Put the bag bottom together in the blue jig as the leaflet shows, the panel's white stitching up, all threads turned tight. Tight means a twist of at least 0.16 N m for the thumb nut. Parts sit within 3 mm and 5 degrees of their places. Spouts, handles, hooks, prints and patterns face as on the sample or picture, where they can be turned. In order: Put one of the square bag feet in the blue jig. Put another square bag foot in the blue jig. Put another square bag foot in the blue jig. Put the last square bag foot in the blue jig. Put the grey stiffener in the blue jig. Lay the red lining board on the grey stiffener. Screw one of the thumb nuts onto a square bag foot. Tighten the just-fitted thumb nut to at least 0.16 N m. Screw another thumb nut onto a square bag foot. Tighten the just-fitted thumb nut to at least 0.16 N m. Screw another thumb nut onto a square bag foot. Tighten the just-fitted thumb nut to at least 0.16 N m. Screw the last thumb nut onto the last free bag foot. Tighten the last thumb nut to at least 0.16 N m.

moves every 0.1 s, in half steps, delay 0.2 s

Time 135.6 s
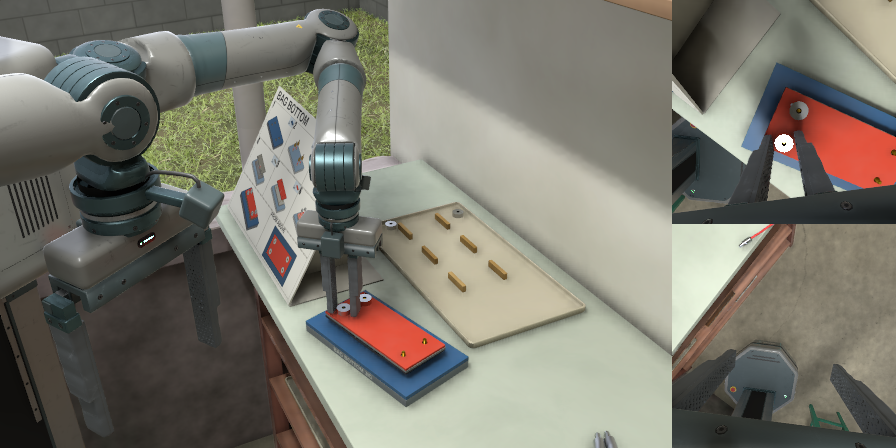C531 R452620380500600500444500417128e386546327 L492693503500600500596500471023e487601584

L496498499500644500500
L496496499500650500500
L496496499500652500500e505490497
L496498499500654500500
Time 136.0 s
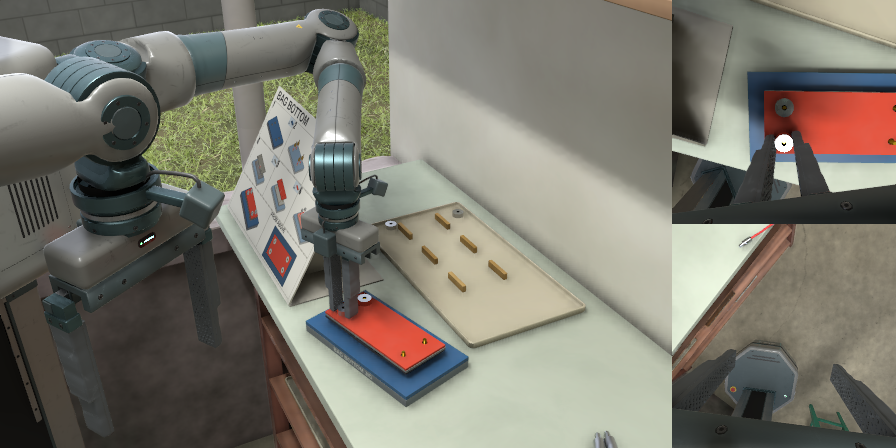C531 R452620380500600500444500417128e386546327 L492693503500600500568500426023e487601584

L496498499500654500500
L496498499500652500500
L496498499500652500500
L496498499500652500500
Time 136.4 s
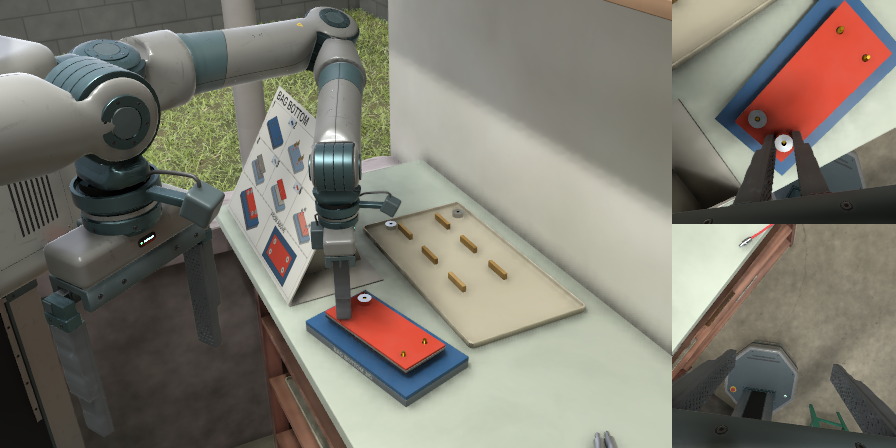C531 R452620380500600500444500417128e386546327 L492693503500600500491500400023e487600584

L496496499500654500500
L496496499500654500500
L496498499500652500500e505492497
L496498499500652500500
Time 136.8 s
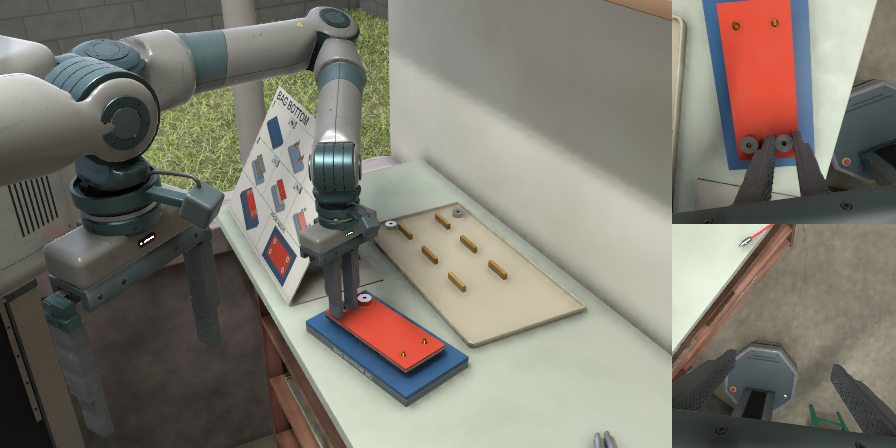C531 R452620380500600500444500417128e386546327 L492693503500600500420500439023e487600584

L496498499500652500500
L496496499500654500500
L496496499500654500500
L496496499500652500500
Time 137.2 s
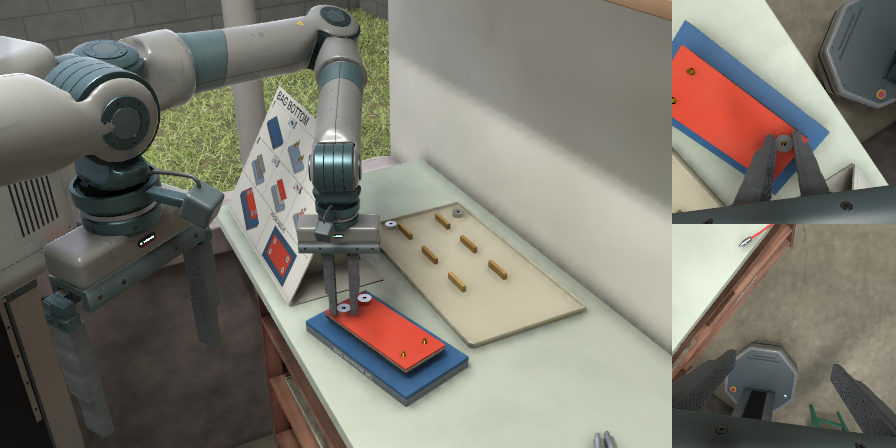C531 R452620380500600500444500417128e386546327 L492693503500600500402500518023e488599584

L496498499500652500500
L496498499500652500500e504492499
L496498499500654500500
L496496499499654502500
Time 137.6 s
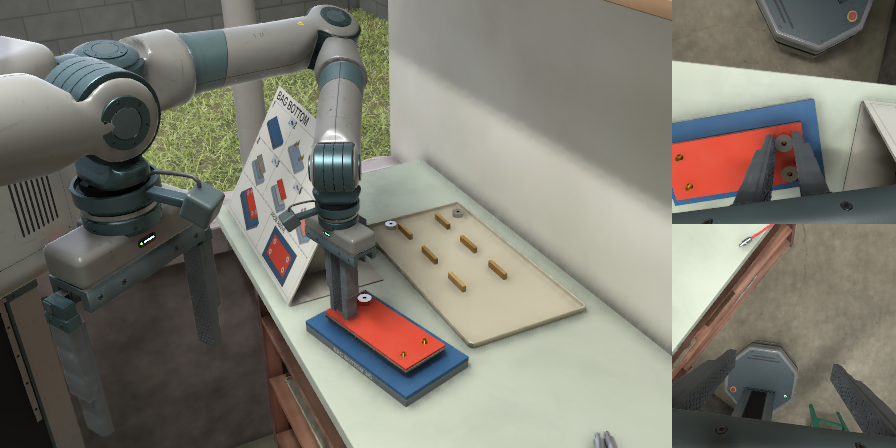C531 R452620380500600500444500417128e385546327 L492693503500600500447500585023e488599584

L496496499499652502500
L496498499499652502500
L496498501498652499500
L496498499498652499500
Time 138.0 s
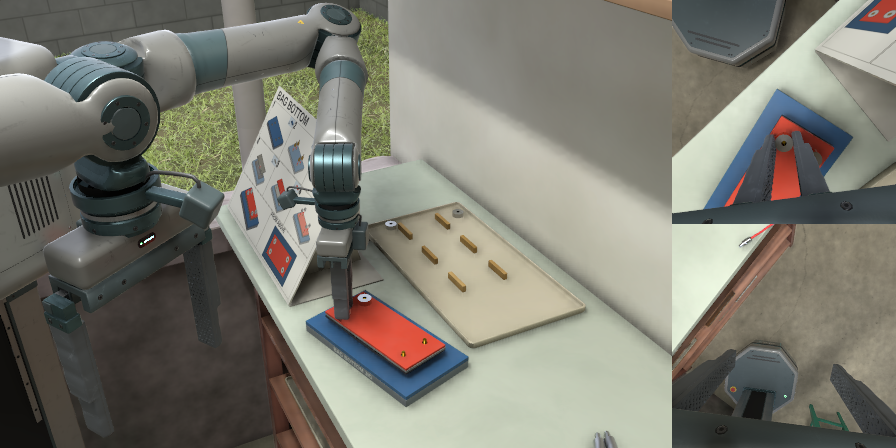C531 R452620380500600500444500417128e385546327 L492693503500600500528500596023e488598583

L496496499500646500500e505490497
L496498499500606500500
L496496499500562500500
hold
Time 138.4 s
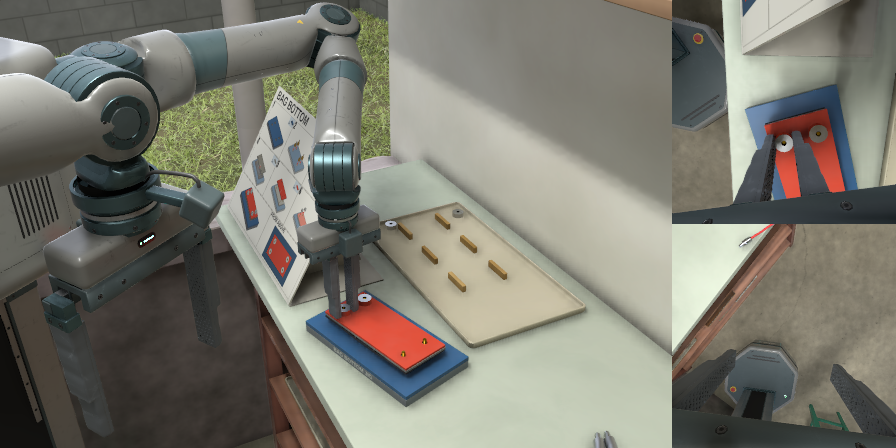C531 R452620380500600500444500417128e385546327 L492693503500600500589500545023e488598584

hold
hold
hold
L496498499499454502510
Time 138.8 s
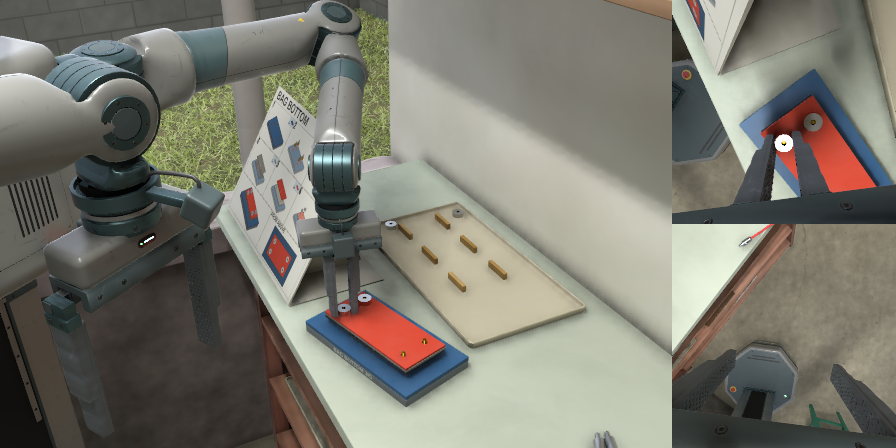C531 R452620380500600500444500417128e385546327 L492693503500600500598500519023e488597583

L496498499499408502507
L498498499500368500500
L499498502500354500500
L497498501500350500500
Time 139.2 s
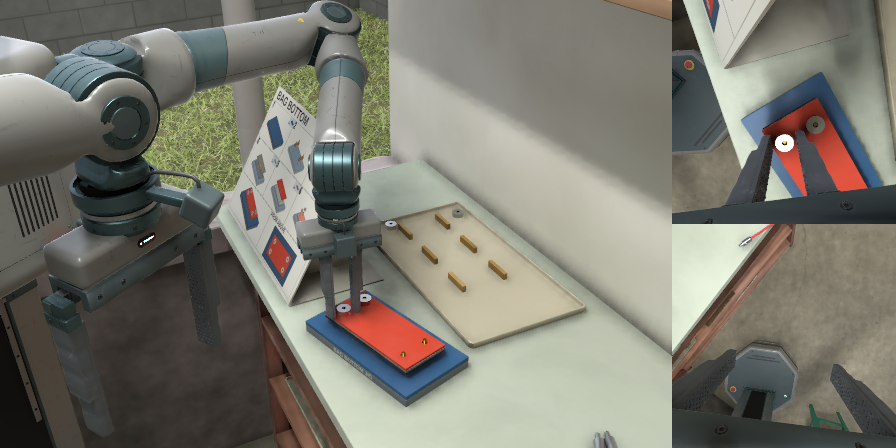C531 R452620380500600500444500417128e385546327 L491693503500600500593500536030e488597583

L497498501500348500500
L498498499500348500500e503500497
L498498499500348500500
L498498499500348500500
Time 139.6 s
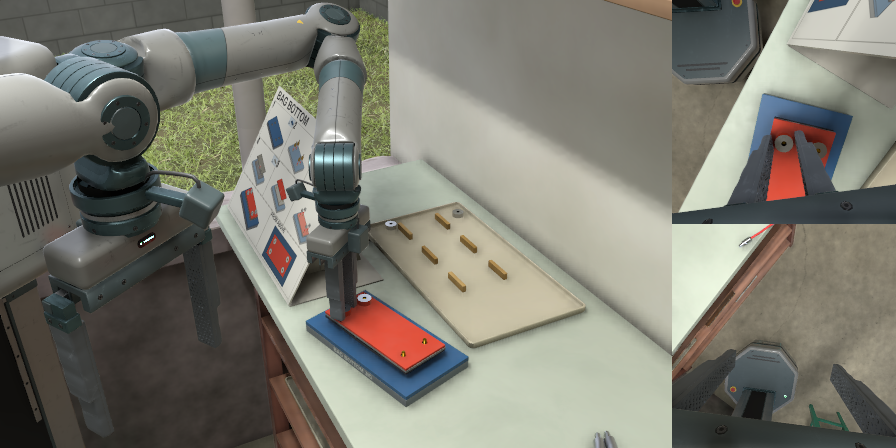C531 R452620380500600500444500417128e386546327 L492693503500600500538500592030e488599584

L496498499500348500500
L498498499500348500500
L498496499500348500500
L498498499500348500500
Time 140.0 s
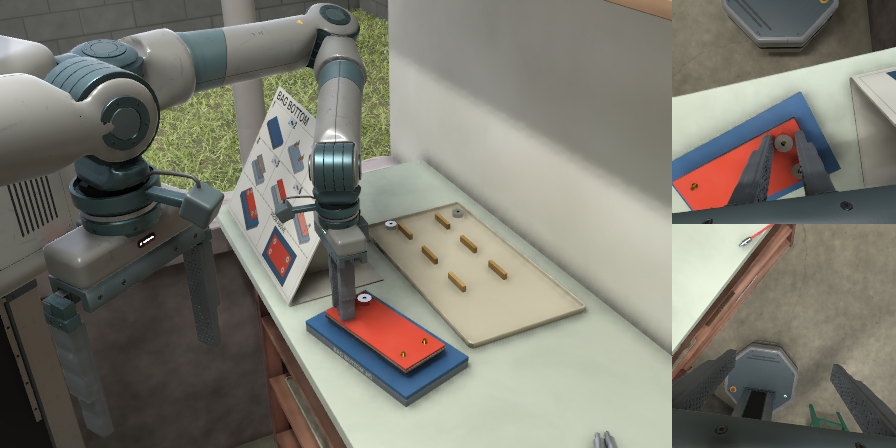C531 R452620380500600500444500417128e386546327 L492693503500600500457500591030e488599584

L496498499499346502500e503498497
L496498499500346500500
L498498499500348500500
L498498499500348500500
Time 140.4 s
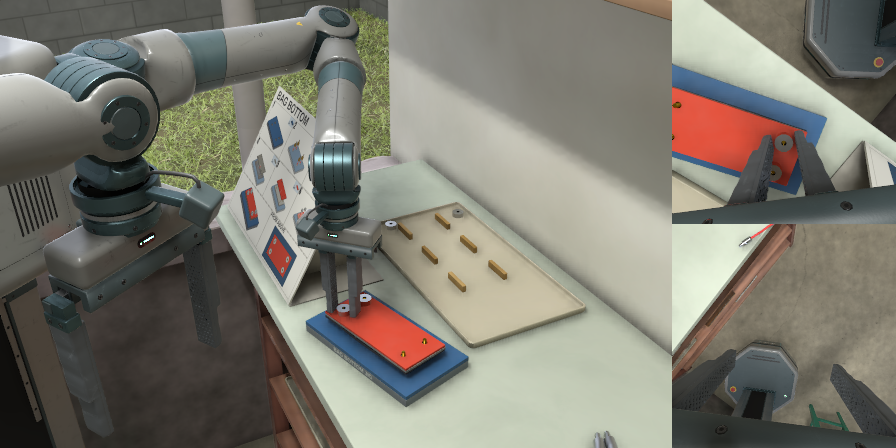C531 R452620380500600500444500417128e386546327 L492693503500600500404500530030e487600584

L498498499499348502500
L497498501499348502500
L497498501499348502500
L498498499500348500500
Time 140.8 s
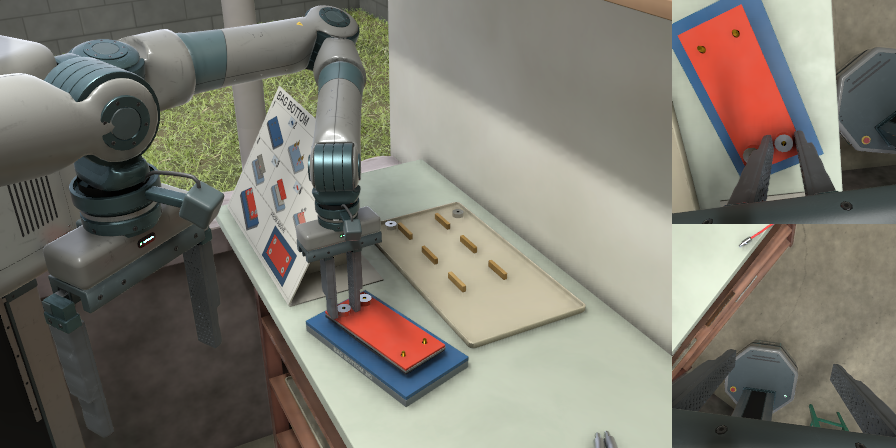C531 R452620380500600500444500417128e386546327 L492693503500600500414500449030e487600584

L496498499500348500500e504502495
L496496499500348500500
L496498499500348500500
L498496499500348500500
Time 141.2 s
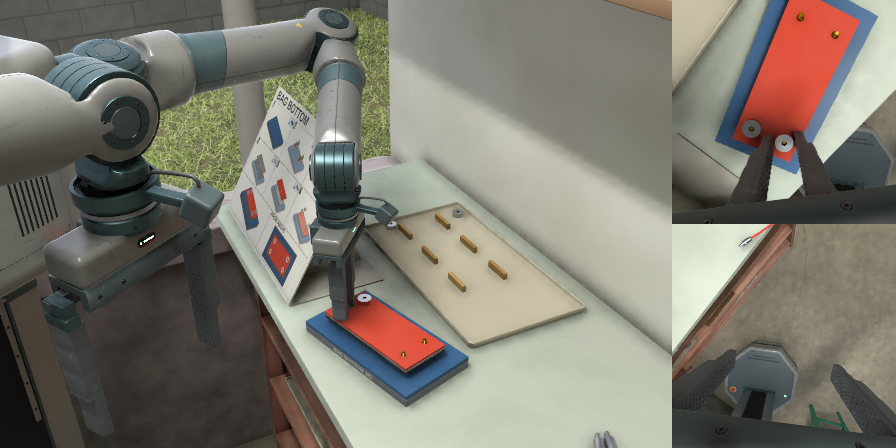C531 R452620380500600500444500417128e386546327 L492693503500600500480500402030e487601584

L497498501499348502500
L498498499500348500500
L497498501500354500500e503498497
L498498499500392500500
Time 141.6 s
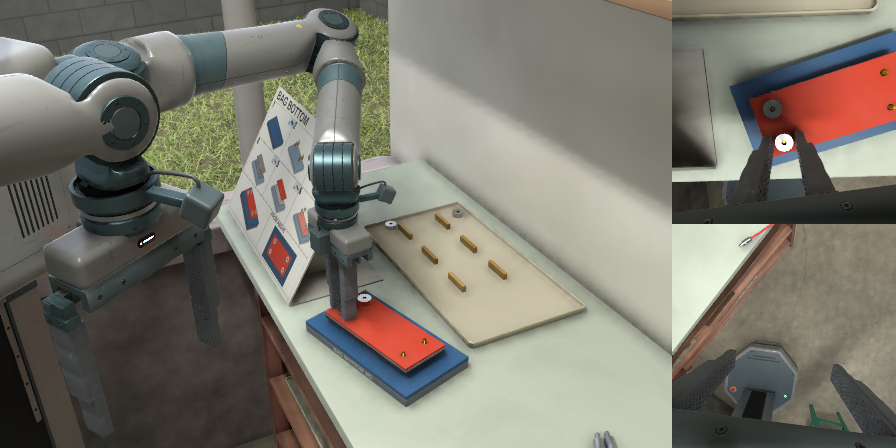C531 R452620380500600500444500417128e386546327 L492693503500600500558500419030e487601584

L498500499500446500470
L496500499500522500500
L498498499500584500500
L498498499500626500500
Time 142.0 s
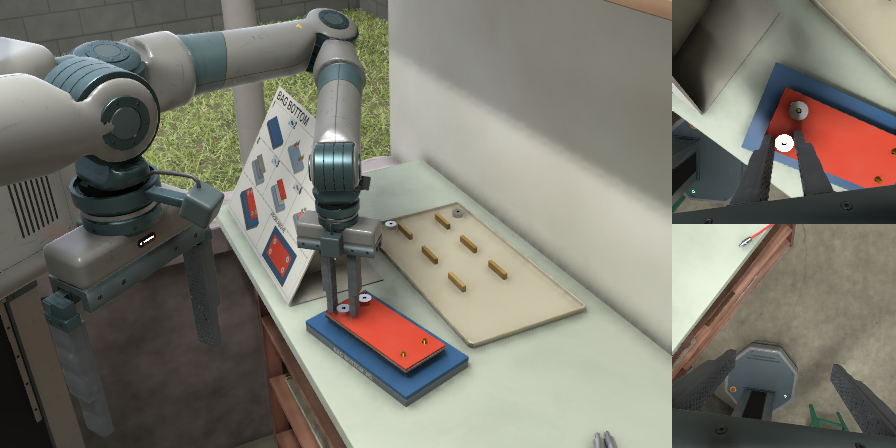C531 R452620380500600500444500417128e386546327 L492693503500600500596500470023e487601584

L498498499500646500500
L498498499500652500500
L498498499501652498500
L496498499501652498500e506494496
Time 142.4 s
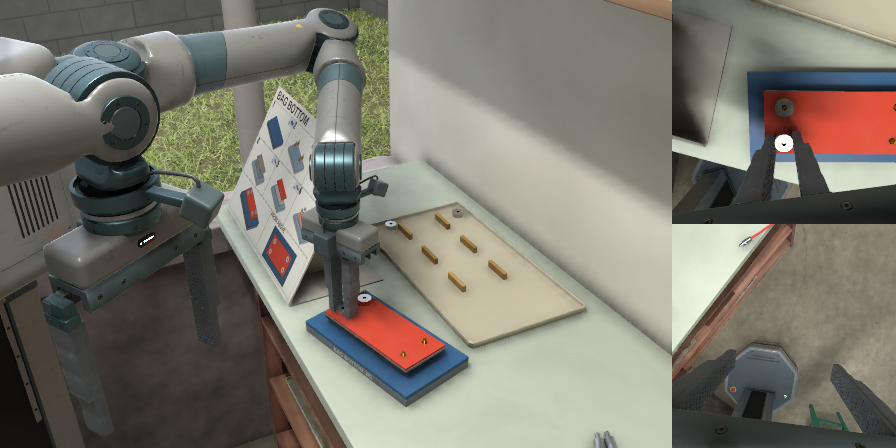C531 R452620380500600500444500417128e386546327 L492693503500600500567500426023e487601584

L496498499501652498500
L496498499500652500500
L496498499500652500500
L496498499500652500500
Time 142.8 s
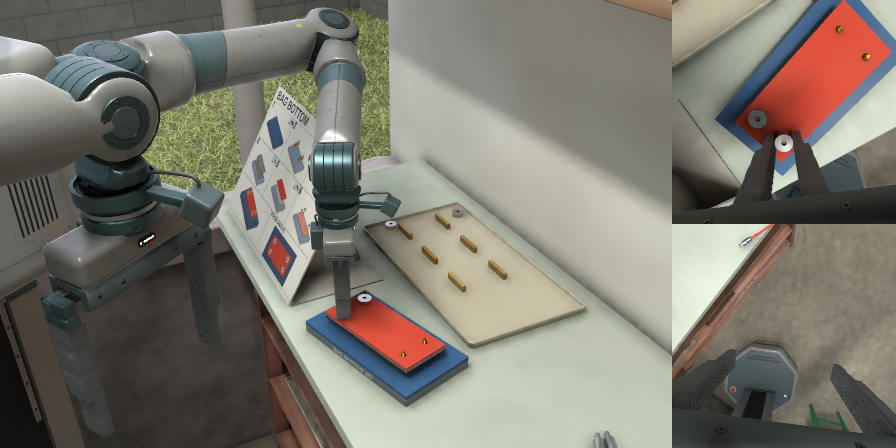C531 R452620380500600500444500417128e386546327 L492693503500600500491500400023e487600584

L496498499500652500500
L496498499500652500500
L496498499500652500500e503496497
L496498499500654500500
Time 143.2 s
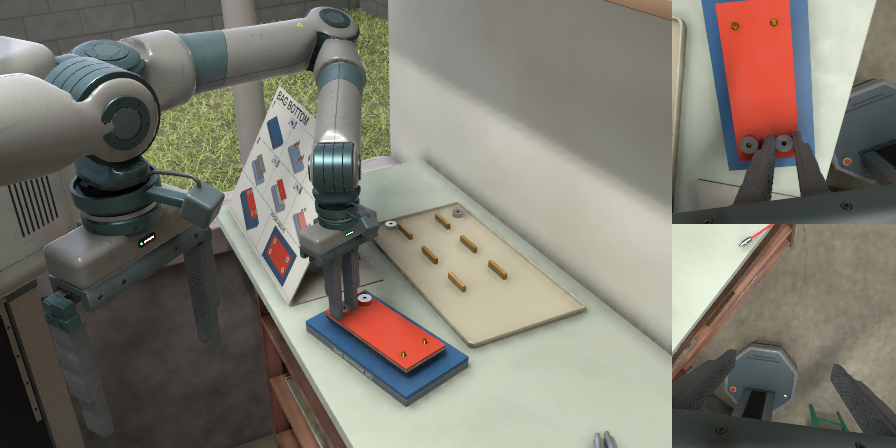C531 R452620380500600500444500417128e386546327 L492693503500600500420500440023e487600584

L496498499500654500500
L496498499500654500500
L496498499500652500500e505492497
L496498499500652500500
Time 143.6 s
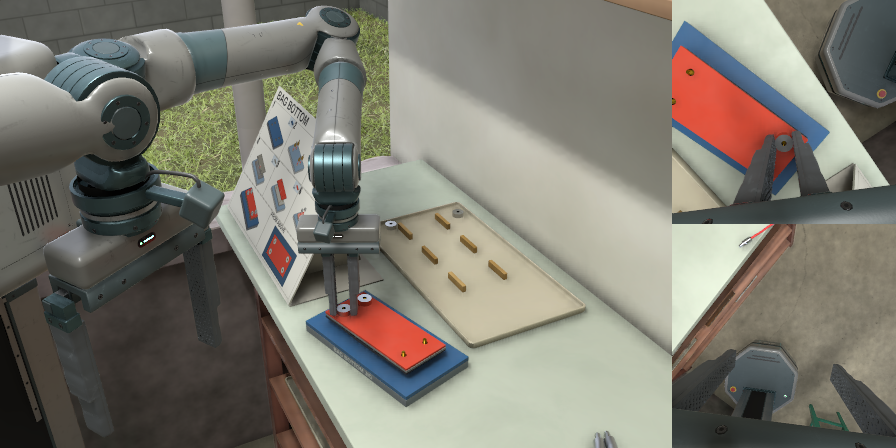C531 R452620380500600500444500417128e386546327 L492693503500600500402500519023e488600584

L496498499500652500500
L496498499500652500500
L496498501500652500500
L496498501500652500500
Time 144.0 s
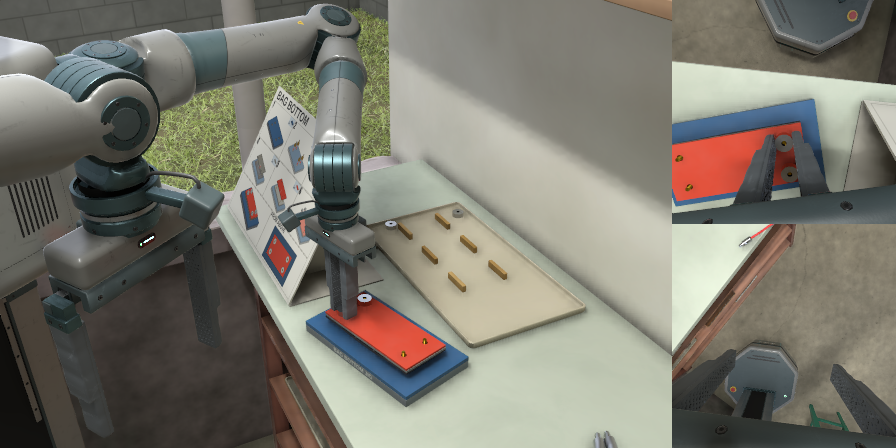C531 R452620380500600500444500417128e385546327 L492693503500600500448500585023e488599584

L496498499500652500500
L496498499500652500500e506490496
L496498499500652500500
L498498499500654500500
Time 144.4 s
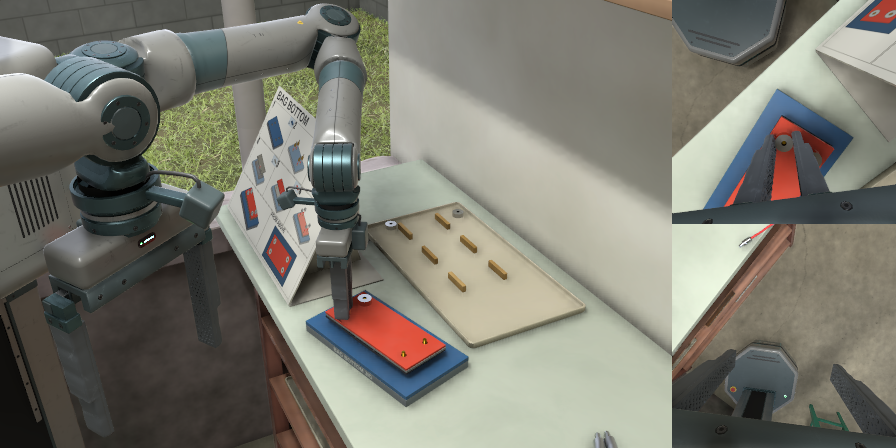C531 R452620380500600500444500417128e385546327 L492693503501600500528500596023e488599584

L498498499500646500500
L496498499500606500500
L496498499500560500500
hold
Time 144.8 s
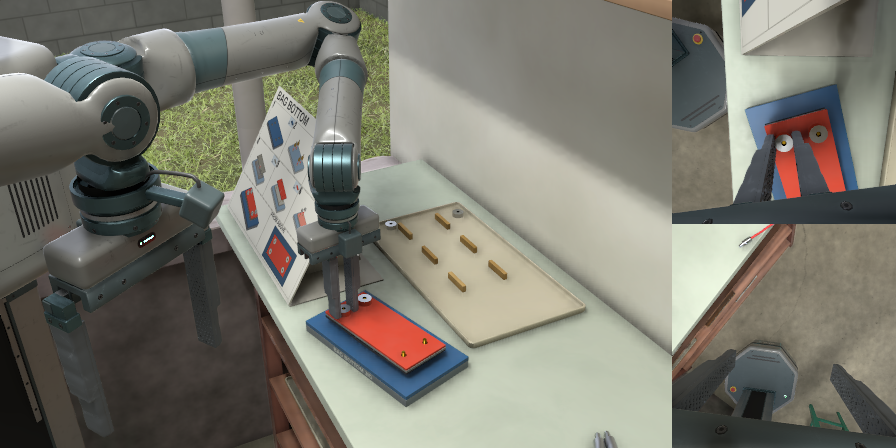C531 R452620380500600500444500417128e386546327 L492693503500600500590500545023e488597583

hold
hold
hold
L496498499499454502510
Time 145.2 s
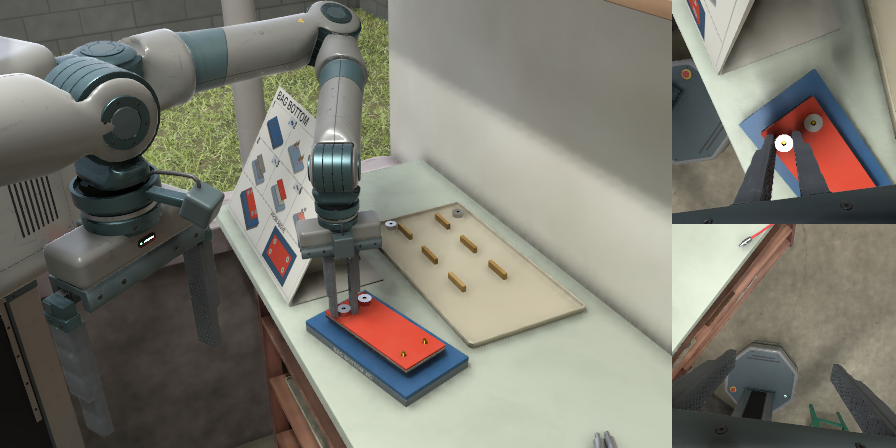C531 R452620380500600500444500417128e386546327 L492693503501600500598499520023e488597583

L496498499499408502507
L498498499499368502500
L497498501500354500500
L497498501500350500500
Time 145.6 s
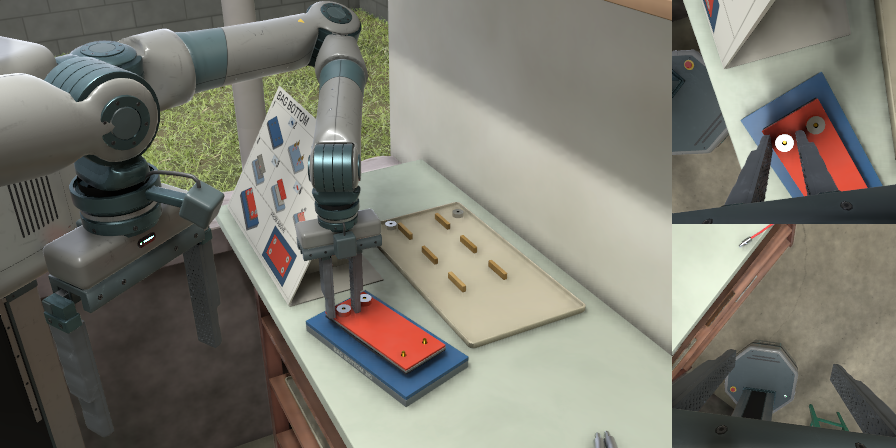C531 R452620380500600500444500417128e385546327 L491693503500600500593500537030e488598583

L497498501500348500500e501502496
L498498499500348500500
L498498499500346500500
L498498499500348500500
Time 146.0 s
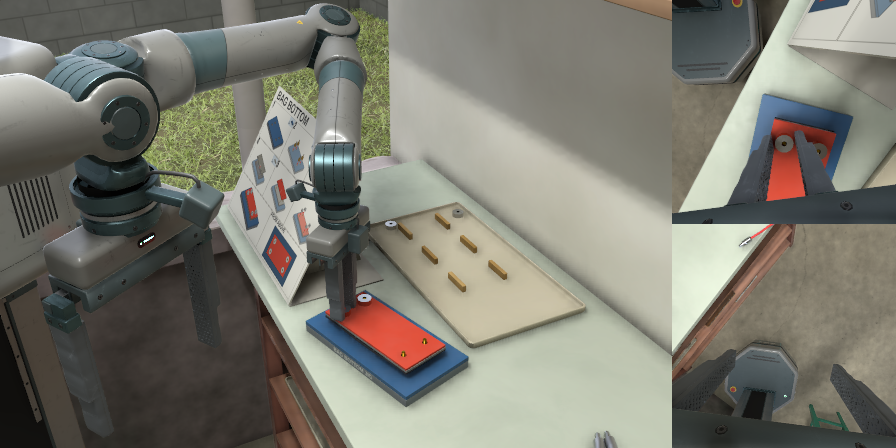C531 R452620380500600500444500417128e386546327 L491693503500600500538500592030e488599584

L498498499500348500500
L498498499500348500500e504500495
L498498499500348500500
L498498499500346500500
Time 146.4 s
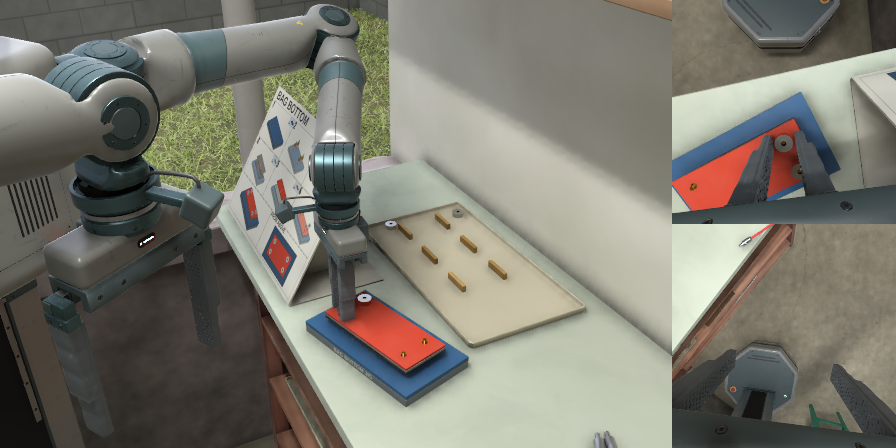C531 R452620380500600500444500417128e386546327 L492693503500600499457500590030e487599584

L496498499500346500500
L496498499499346502500
L496498499499348502500
L498498499499348502500
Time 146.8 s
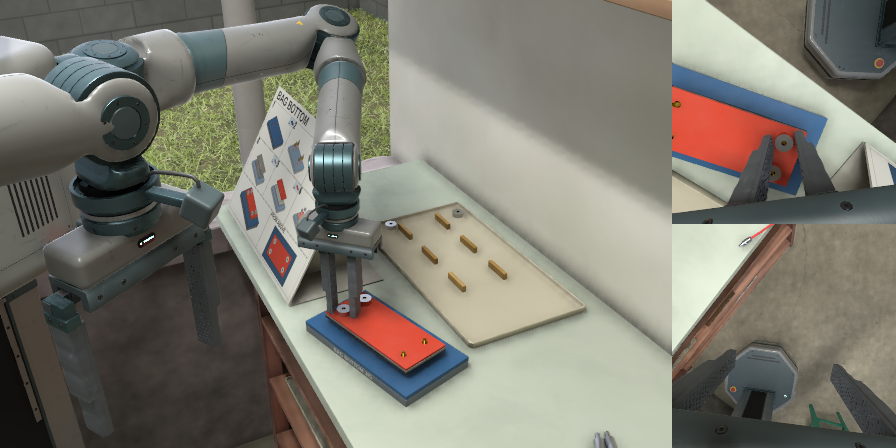C531 R452620380500600500444500417128e386546327 L492693503500600500404500529030e487599584

L498498499502348501500e506502496
L498498499502348501500
L498496499500348500500
L497496501500348500500
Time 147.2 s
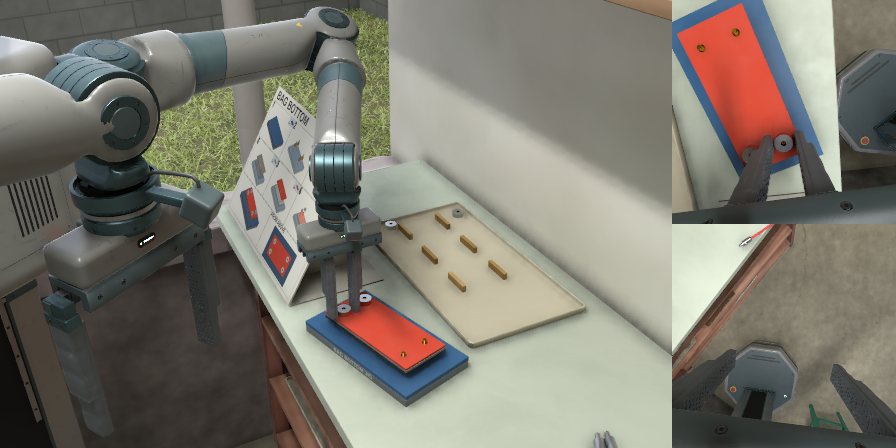C531 R452620380500600500444500417128e386546327 L492693503500600499414500448030e487600584

L497498501500348500500
L497498501500348500500e503498497
L496498499500346500500
L499498497500346500500
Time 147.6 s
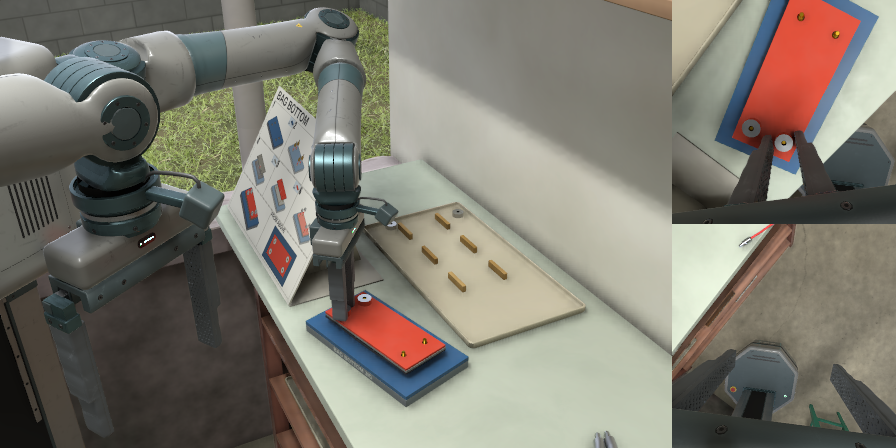C531 R452620380500600500444500417128e386546327 L492693503500600500480500402030e487601584

L496498499500346500500
L498498499500348500500
L497498501500356500500
L498498499500394500500
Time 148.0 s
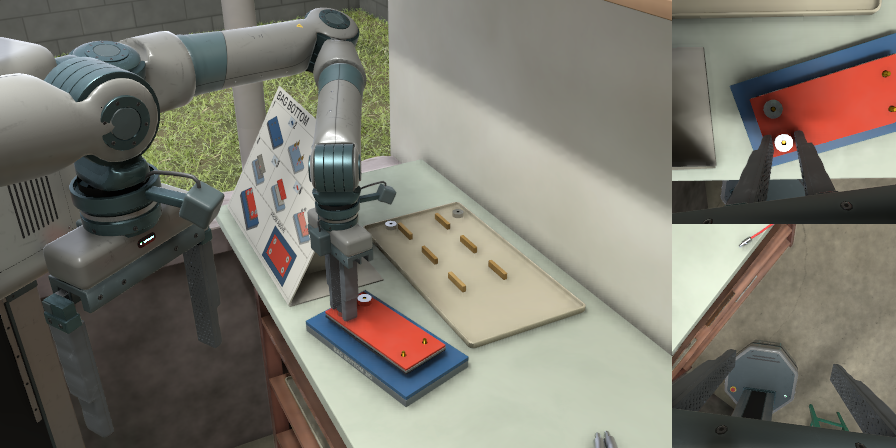C531 R452620380500600500444500417128e385546327 L492693503500600500560500420030e487601584

hold
hold
L498498499498492499500
hold
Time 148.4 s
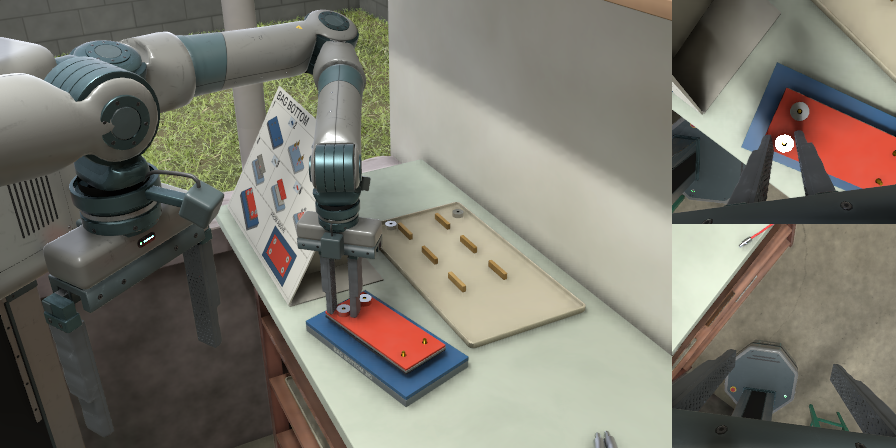C531 R452620380500600500444500417128e385546327 L492693503500600500596500472030e487602584

L497498501500500500470
hold
L496498499
hold
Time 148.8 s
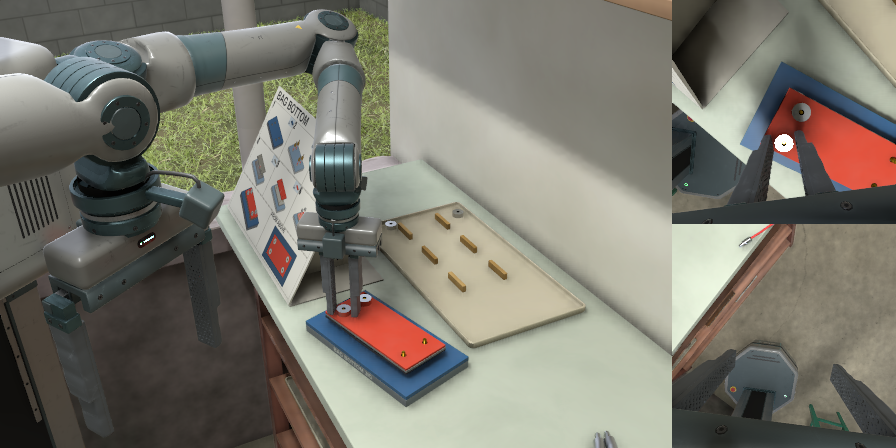C531 R452620380500600500444500417128e385546327 L492693503500600499597500475023e487602585

L496498499500508500500
L496498499500546500500
L496498499500592500500
L496498499500628500500e505492497
